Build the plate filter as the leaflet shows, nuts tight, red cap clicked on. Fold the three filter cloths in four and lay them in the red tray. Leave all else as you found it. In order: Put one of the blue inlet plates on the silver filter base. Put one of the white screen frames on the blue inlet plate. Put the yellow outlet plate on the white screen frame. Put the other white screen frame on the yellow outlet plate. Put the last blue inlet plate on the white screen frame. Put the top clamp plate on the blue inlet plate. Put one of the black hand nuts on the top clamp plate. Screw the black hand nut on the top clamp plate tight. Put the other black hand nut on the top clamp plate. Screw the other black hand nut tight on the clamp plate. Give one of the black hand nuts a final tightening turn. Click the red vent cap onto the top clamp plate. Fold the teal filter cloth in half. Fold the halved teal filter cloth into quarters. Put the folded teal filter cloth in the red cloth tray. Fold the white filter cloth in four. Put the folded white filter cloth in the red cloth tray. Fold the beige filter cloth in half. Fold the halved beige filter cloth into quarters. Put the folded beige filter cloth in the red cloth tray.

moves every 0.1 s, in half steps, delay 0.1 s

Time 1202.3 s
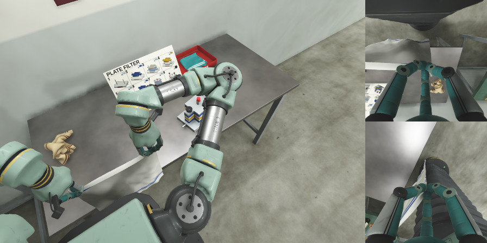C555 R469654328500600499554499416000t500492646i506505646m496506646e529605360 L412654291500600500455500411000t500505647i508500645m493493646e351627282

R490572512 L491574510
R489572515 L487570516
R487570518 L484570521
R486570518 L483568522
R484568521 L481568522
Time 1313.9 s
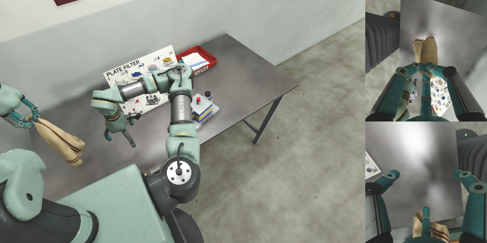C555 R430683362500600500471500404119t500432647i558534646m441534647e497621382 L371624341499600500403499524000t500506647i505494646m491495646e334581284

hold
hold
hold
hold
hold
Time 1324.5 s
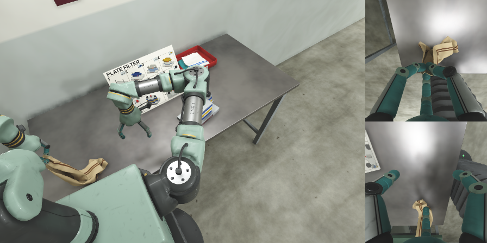C555 R441683369500600500504500400120t500432647i559534647m441534647e511623381 L353676330500600500545500589000t500506647i505495646m490495646e317608270

R488502490 L452556465
R488502490 L452554465
R488502490 L452554465
R488502490 L453552467
R488502490 L452554465
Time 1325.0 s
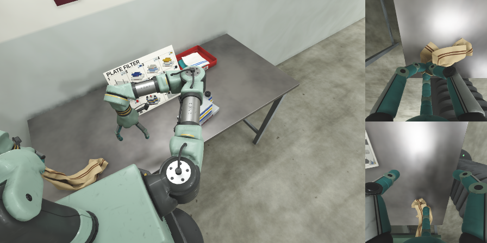C555 R439684368501600499506499400120t500432647i559534647m441534647e508623381 L345686324500600500545500589000t500506647i505495646m490495646e314613263

R488502490 L453552467
R489502489 L456546470
R492502490 L461540472
R493500492 L470530477
R495500493 L478522483
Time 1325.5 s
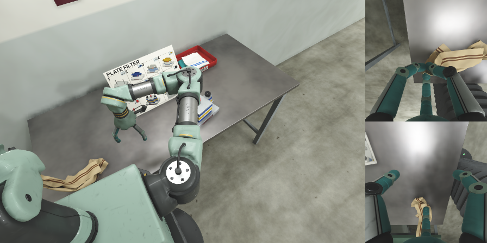C555 R436685366501600499506499400120t500432647i559534647m441534647e505624381 L335697318501600500545500589000t500506647i505495646m490495646e312619254

L489512489
hold
L501500497
hold
hold
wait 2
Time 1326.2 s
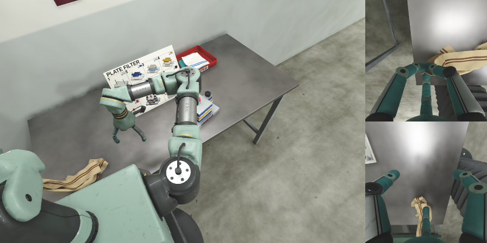C555 R436685366501600499506499400120t500432647i559534647m441534647e504624382 L333699316500600500545500589000t500506647i505495646m490495646e312620252

R504498500 L504496500
hold
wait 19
L506494493500498500500
L513492489500494500500
L522488479500490500500
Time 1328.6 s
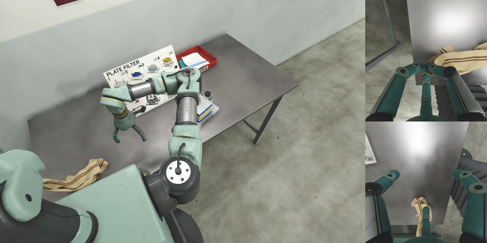C555 R436685366501600499506499400120t500432647i559534647m441534647e504624382 L334699316500600500544500590000t500506647i505495646m490495646e312620252

L531486473500484500500
L537486469500482500500
L543486467500478500500
L546490468500476500500
L550494468500476500500
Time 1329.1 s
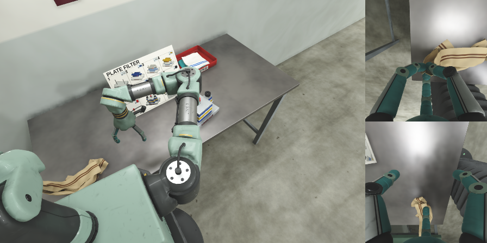C555 R436685366501600499506499400120t500432647i559534647m441534647e504624382 L340697311500600500534500594000t500506647i505495646m490495646e311620249

L551498472500476500500
L554500473500476500500
L555502475500474500500
L557506476500474500500
L558508478499474498500
